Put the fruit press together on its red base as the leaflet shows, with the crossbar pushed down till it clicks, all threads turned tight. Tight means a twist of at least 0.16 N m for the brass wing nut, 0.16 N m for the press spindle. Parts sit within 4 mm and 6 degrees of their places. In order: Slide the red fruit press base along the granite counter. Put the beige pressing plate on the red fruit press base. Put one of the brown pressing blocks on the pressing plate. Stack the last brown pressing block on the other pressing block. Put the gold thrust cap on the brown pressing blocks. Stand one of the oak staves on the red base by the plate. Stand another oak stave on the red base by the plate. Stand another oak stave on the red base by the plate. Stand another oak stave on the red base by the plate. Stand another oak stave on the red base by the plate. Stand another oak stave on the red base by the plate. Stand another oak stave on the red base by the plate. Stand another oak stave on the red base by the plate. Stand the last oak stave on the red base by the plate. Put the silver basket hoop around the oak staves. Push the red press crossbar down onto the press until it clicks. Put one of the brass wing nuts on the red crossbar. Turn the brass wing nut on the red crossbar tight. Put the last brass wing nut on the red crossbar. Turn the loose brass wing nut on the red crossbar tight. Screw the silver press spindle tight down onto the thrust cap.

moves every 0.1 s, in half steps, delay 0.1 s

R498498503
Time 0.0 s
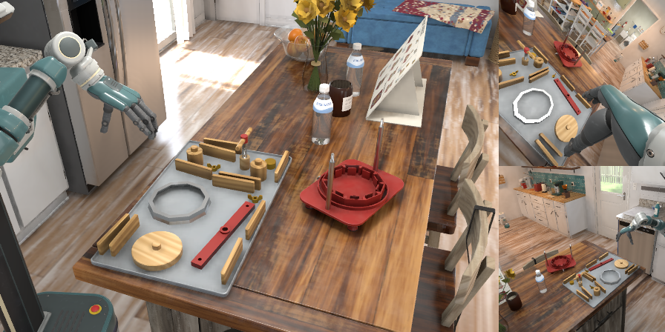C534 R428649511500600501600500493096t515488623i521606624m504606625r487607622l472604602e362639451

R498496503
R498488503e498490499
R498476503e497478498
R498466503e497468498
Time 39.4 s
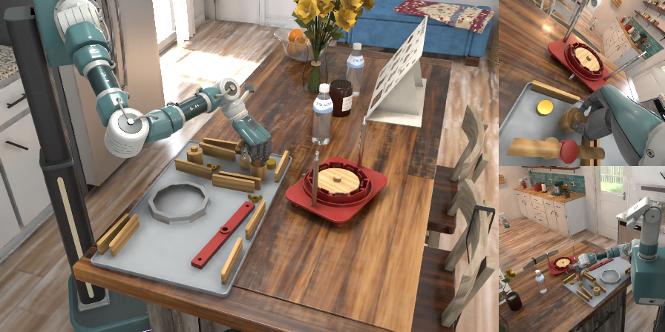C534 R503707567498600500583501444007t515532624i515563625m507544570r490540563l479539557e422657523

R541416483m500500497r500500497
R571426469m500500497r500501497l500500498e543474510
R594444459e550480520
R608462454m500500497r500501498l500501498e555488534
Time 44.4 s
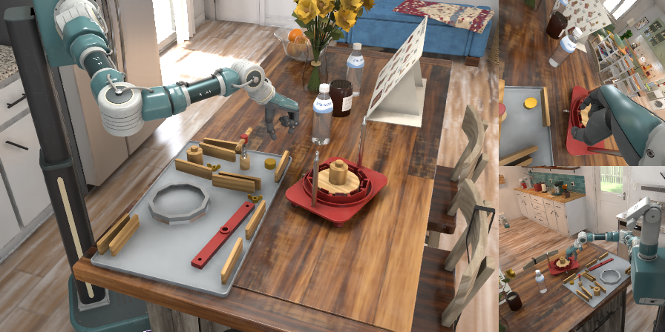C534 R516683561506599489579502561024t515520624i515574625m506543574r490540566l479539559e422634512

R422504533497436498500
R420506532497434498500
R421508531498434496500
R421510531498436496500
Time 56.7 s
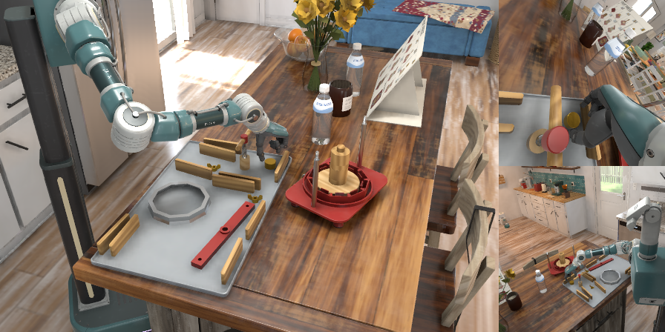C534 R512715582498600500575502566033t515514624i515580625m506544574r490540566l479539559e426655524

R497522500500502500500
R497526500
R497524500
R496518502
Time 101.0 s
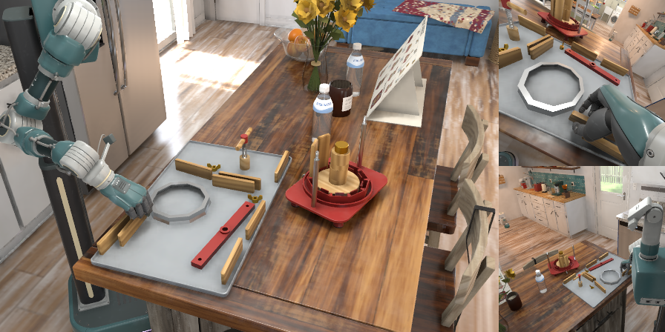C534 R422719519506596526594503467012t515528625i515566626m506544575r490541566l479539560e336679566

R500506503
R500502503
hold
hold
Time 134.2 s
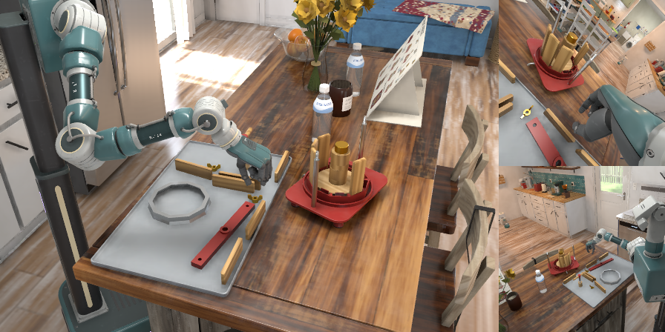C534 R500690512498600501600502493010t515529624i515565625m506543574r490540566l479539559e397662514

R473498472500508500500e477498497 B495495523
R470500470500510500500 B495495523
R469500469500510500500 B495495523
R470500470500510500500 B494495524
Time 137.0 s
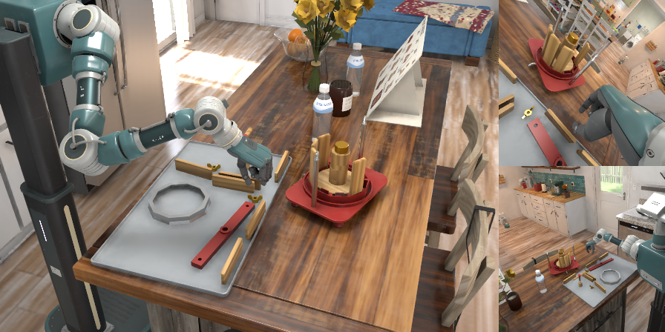C534 R500690512498600501600502493010t515529624i515565625m506543574r490540566l479539559e399666513

R479500479500508500500 B496496518
R477500480500506500500 B496496517
R477500480500506500500 B496496517
R482498481498506499500 B496496516
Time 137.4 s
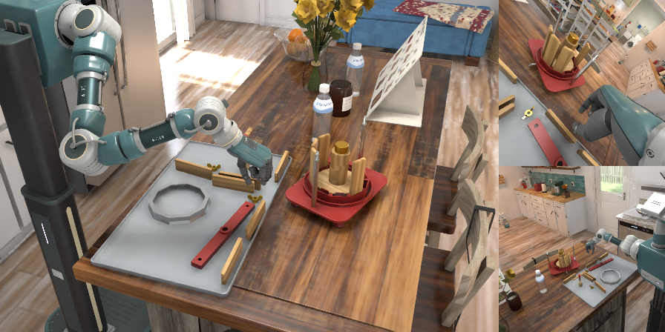C534 R501690513498600501600502494010t515529624i515565625m506543574r490540566l479539559e398666513

R482500481497506500500 B496497515
R482500484499506502500 B497497514
R482498487500506500500 B497497513
R484498488500504500500 B497497512
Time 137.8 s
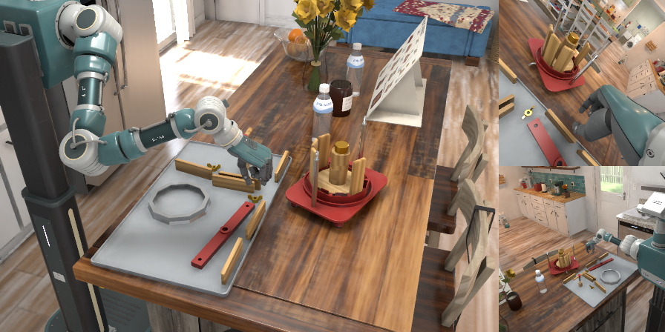C534 R501690513498600501600502493010t515529624i515565625m506543574r490540566l479539559e398666513

R487500488500504500500 B498497511
R487500488500504500500 B498498510
R489500492500504500500 B498498509
R489498492 B498498508
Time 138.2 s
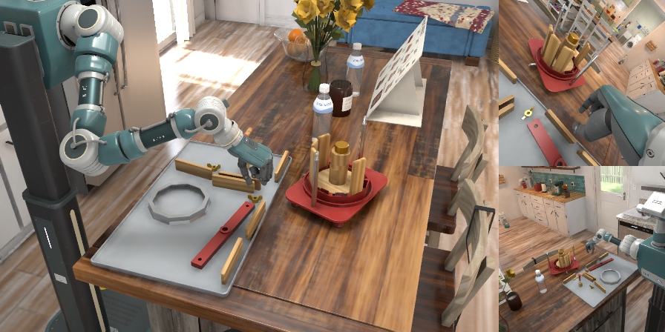C534 R501690513498600501600502494010t515529624i515565625m506543574r490540566l479539559e399666513

R490498493500502500500 B498498507
R492500494500502500500 B498499506
R492500497500502500500 B499499505
R494498498 B500499504
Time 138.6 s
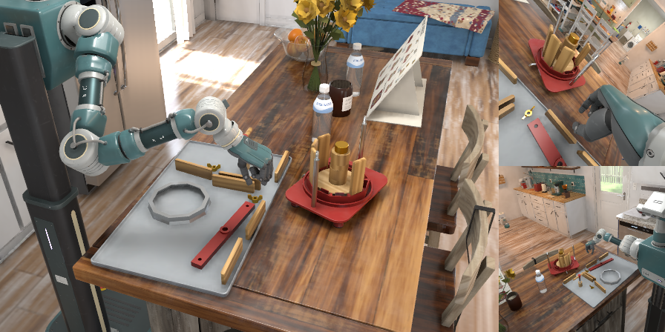C534 R501690513498600501600502494010t515529624i515565625m506543574r490540566l479539559e398666512

R496498499500502500500 B500499503
hold
hold
hold
R500498510500506500500t500499500
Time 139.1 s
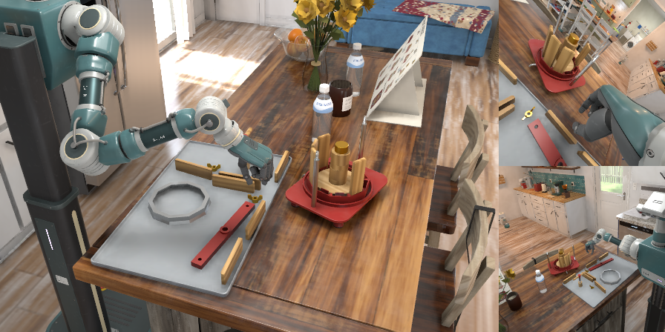C534 R501690513498600501600502494010t515529624i515565625m506543574r490540566l479539559e399666513

R505502519500514500500
R510530530500524500500
R512560537500532500500
R511580538500532500500
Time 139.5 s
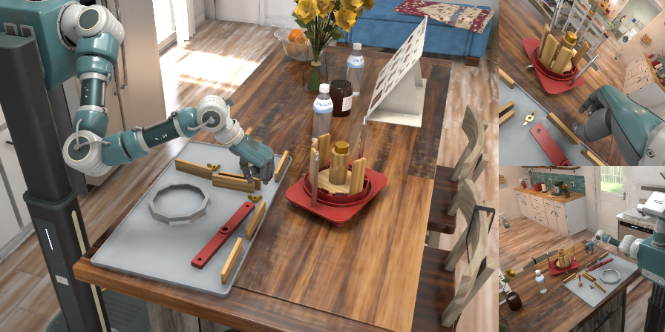C534 R502695517498600502598502480011t515528624i515565625m506543574r490540566l479539559e400671517

R510584533497528500500
R504568521497518500500
R500544513500508500500
R498522506
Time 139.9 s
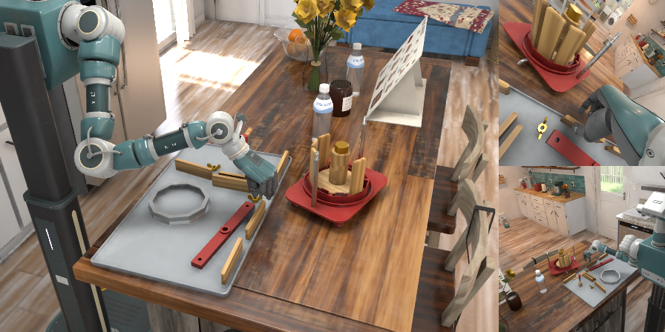C534 R504711522498600501593502463011t515528624i515565625m506543574r490540566l479539559e401679526

hold
hold
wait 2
R500498503
R502498504
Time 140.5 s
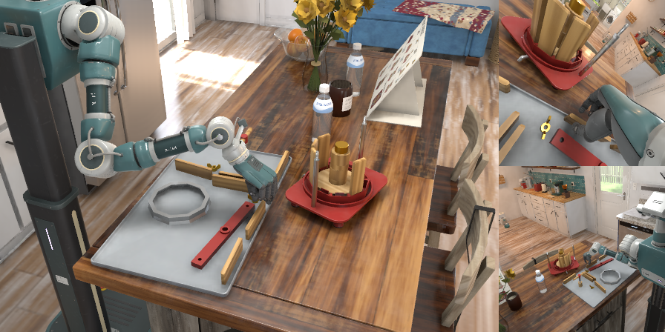C534 R504713523498600501593502463011t515528624i515565625m506543574r490540566l479539559e401679526

hold
hold
hold
R499510502497502500500
R499522504
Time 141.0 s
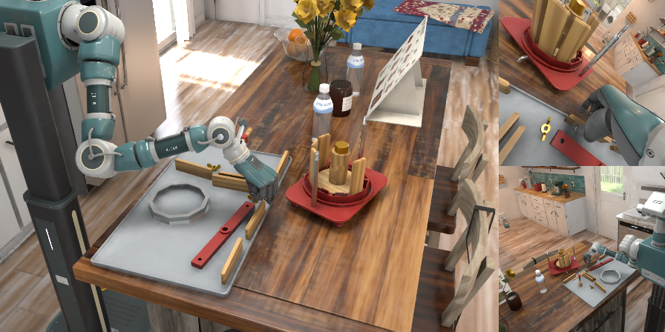C534 R505713523498600501593502463011t515528624i515565625m506543574r490540566l479539559e401679526

R499526504
R499524504
R499522502
R499516502
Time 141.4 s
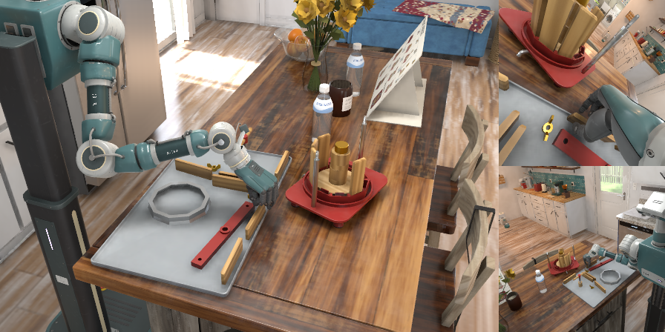C534 R504719523498600500593502462011t515528624i515565625m506543574r490540566l479539559e400681528

hold
hold
hold
Rt500505500i500496500
hold
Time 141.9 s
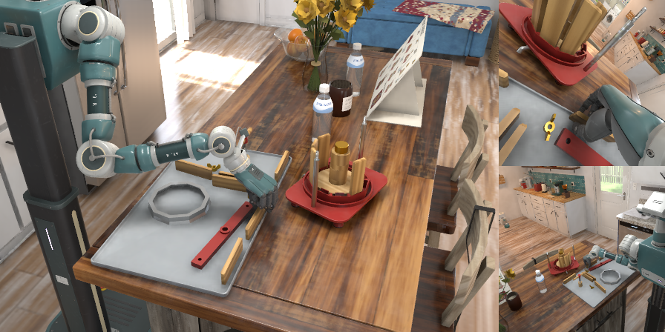C534 R505720523498600500593502462011t515528624i515565625m506543574r490540566l479539559e400681528

Ri500496500
Rt500504500i501495500
Rt500504500
Ri500495500
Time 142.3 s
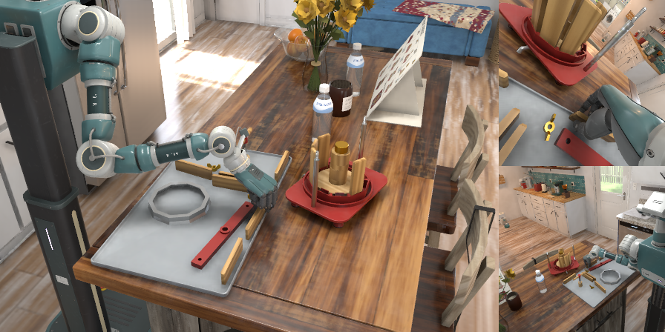C534 R505720523498600500593502462003t515534624i516560625m506543574r490540566l479539559e400681528

Rt499504500i500495500
Rt499500500i500498500
Rt500503499i500498499m500500499r500500499l500500499
Rm500500498r500500498l500500498
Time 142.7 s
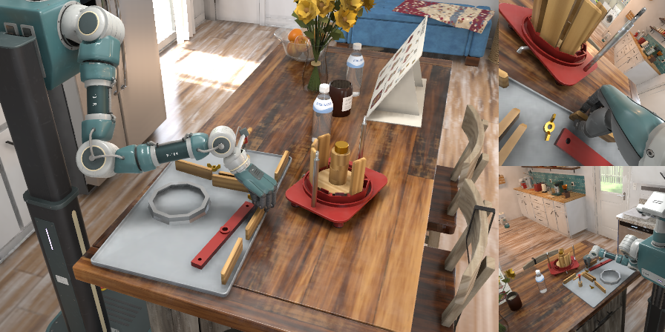C534 R505720523498600500593502462001t515535625i516557626m506543574r490540566l479539559e400681528

R500492503t501506499i501496499m501500497
R499476504r500500498
R499460504496500502500
R499450504489500504500
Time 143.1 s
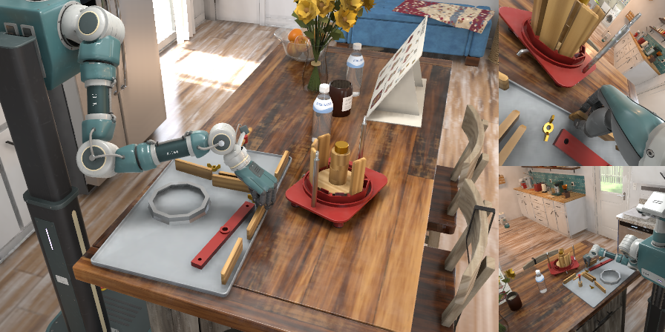C534 R505715523497600499593502462000t515536625i516558626m507543571r490540563l478539557e401680527

R500444507480500507500
R501442508472500511500
R503440510469500514500
R501440508469500514500
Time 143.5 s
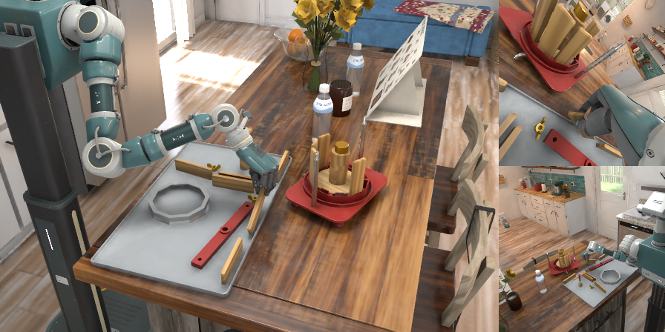C534 R505703523490598480593502462000t515536625i516558626m507543571r490540563l478539557e409676523

R500442510470500513500
R500448507472500511500
R500454507474500511500e546468482
R500462507480500510500e541470483
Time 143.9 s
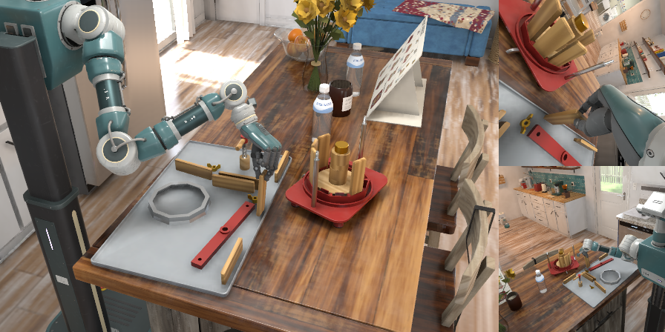C534 R505691523482590460592501462000t515536625i516558626m507543571r490540563l478539557e418670519

R501470506485500506500
R499478504489500504500
R498486503492500504500
hold
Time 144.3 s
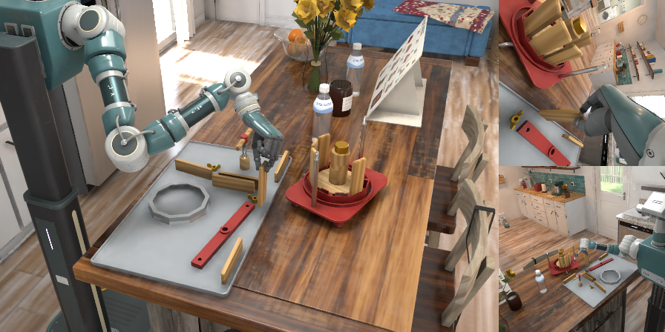C534 R505686524479585453592502462000t516537625i516557626m507543571r490540563l478539557e423666517

hold
hold
hold
R499496504t500504498i500494498m500500499l501501499
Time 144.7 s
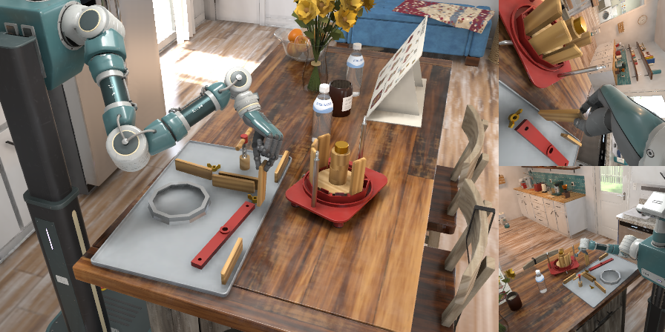C534 R505686524478585452592502462000t516537625i516556626m507543571r490540563l478539557e423666517

R499494504t500508497i501490497m500500498r500501498l501501498
Rt501511496i502488495m500500497r500500497
Ri502489496m500500497r500500497l500500498
Rm500500497r500500497l500500498
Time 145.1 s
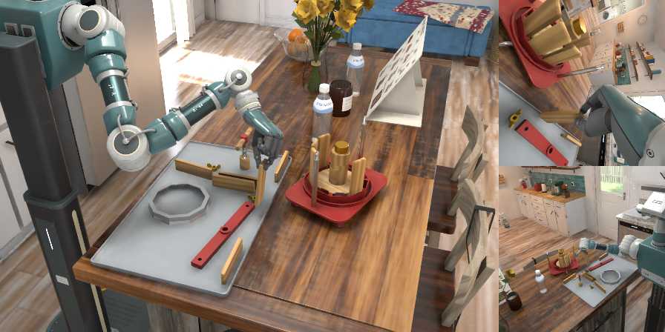C534 R505685524478585452592502462000t515538624i517554625m507543568r490541561l479540555e423666517

Rm500500497l500501498
R499496502m500500497r500501497l500501498
R502476504
R508450506500498500500m500501498l500501498
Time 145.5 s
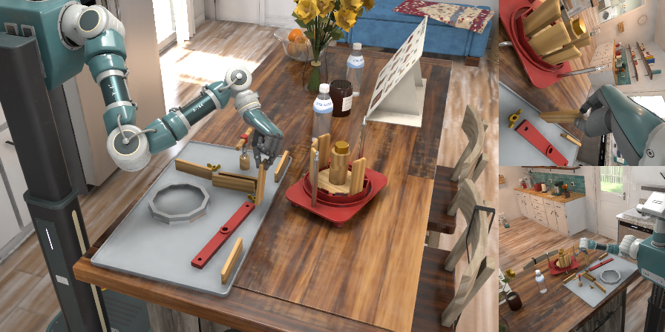C534 R505684524478585452592502462000t515537624i516556626m507543565r490541558l478541553e424666517

R526422512500494497500m500501498r500501498
R545404517500488497500
R565402524501484498500e580452508
R579406528502480497500e585446514
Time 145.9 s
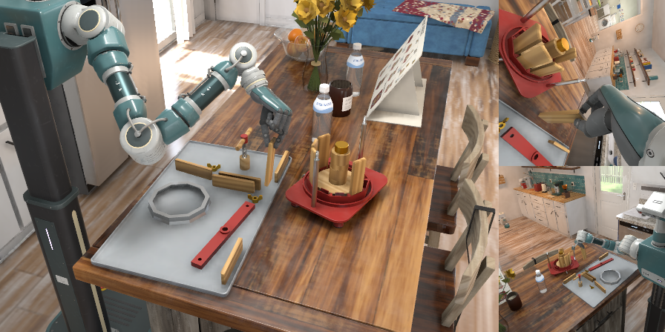C534 R515665527483586452595501469000t515536624i516556626m507544563r490542556l478542551e437658518

R591414532501478496500e583448520
R597424534502476494500e579448528
R603434536504474495500e575450534
R608446537504472495500e568450536
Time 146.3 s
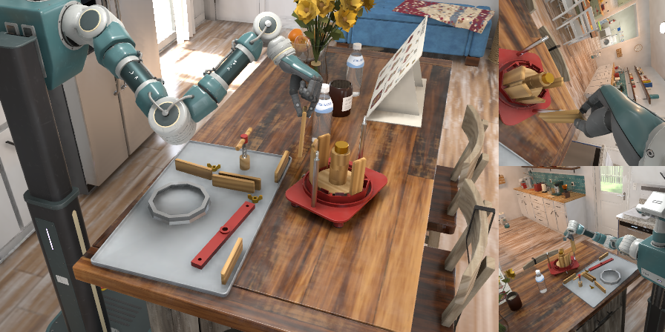C534 R537649534494587452599500487000t515536624i516556626m507544563r490542556l478542551e455647524

R612462538504470495500e562448537
R615480537505470494500e555452540
R613510536505472494500e547458538
R607542534505472494500
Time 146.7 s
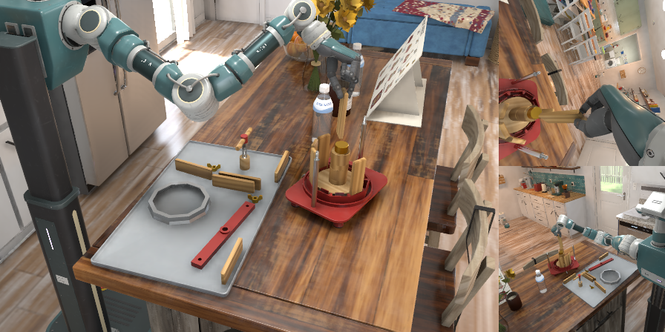C534 R563645542506589455600498508000t515536624i516556626m507544563r490542556l478542551e467636532

R581580526504478495500
R552606517504486495500
R524616508501492496500
R506610502e491520498
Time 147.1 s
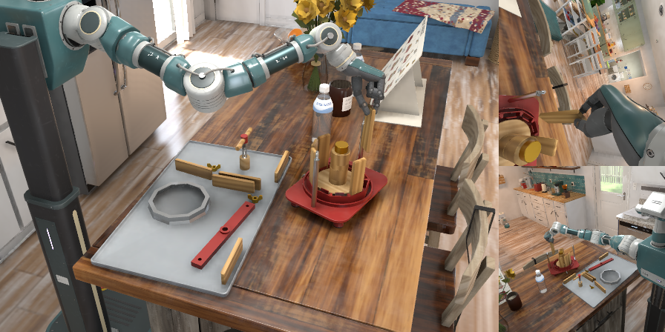C534 R577665546512590458598496519000t515536624i516556626m507544563r490542556l478542551e470636536

R496588499
R494558498
R494528501
hold
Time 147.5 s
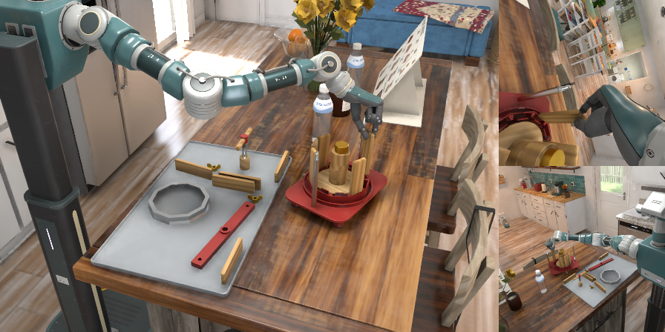C534 R577679546513590458598495520000t515536624i516556626m507544563r490542556l478542551e468639535

R494500501
hold
R496498499502500501500
hold
R496500502
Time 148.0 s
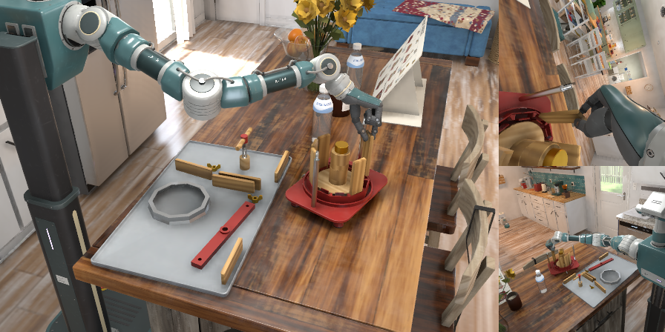C534 R577679546513590458598495520000t515536624i516556626m507544563r490542556l478542551e468639535

R494502501
R494506498500502500500
R496508499
R496508502
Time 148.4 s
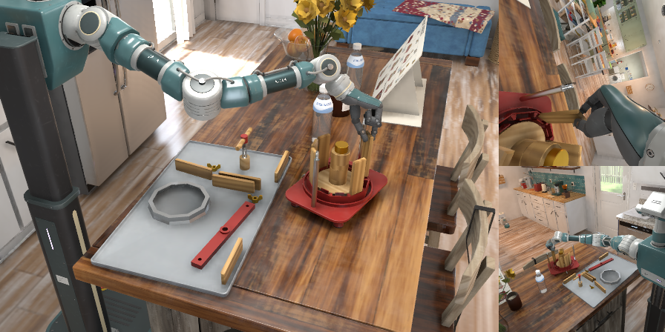C534 R577680546512590458598495519000t515536624i516556626m507544563r490542556l478542551e468639535

R496508502
R496510499
R496508499
R496508499
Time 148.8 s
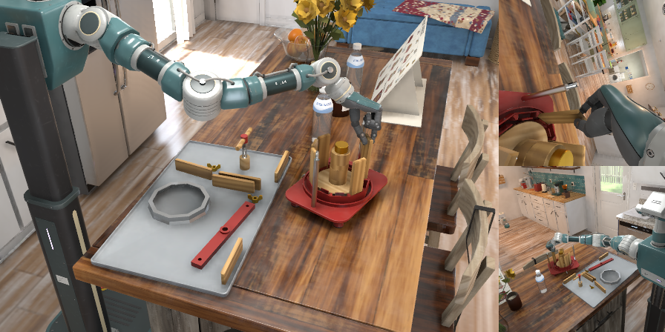C534 R577682546512590458598495519000t515536624i516556626m507544563r490542556l478542551e468640536

R494508501
R496510502
R496508502
R497508500t503512496m500501499r499501500
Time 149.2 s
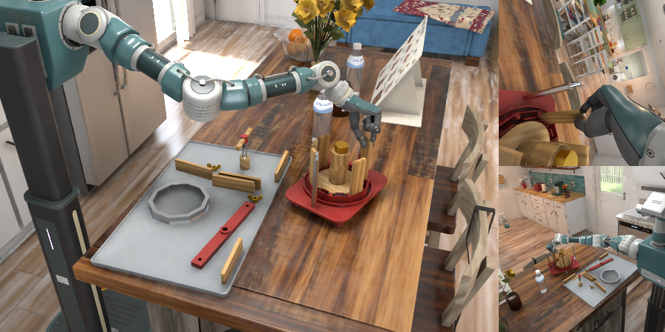C534 R577685546512590458598495519000t515536624i516556626m507544563r490542556l478542551e468641536

R497508500
R494508501
R494508501
R494508501
